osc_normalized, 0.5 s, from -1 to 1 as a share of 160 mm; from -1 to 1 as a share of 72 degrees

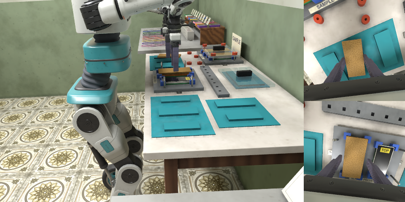R 347 72 58, 0 0 -100, 2 -100 0, 89. L 339 391 41, 1 -1 -100, -24 -97 1, 64. Base. Camera 247 -1225 437, -2 92 -40, 100 0 -5

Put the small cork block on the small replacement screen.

[0.405, -0.221, 0.159, 0.001, -0.071, 0.003, 0.31, 0.015, -0.521, 0.376, 0.005, 0.000, 0.039, 0.06, 0.000, 0.000, 0.000]
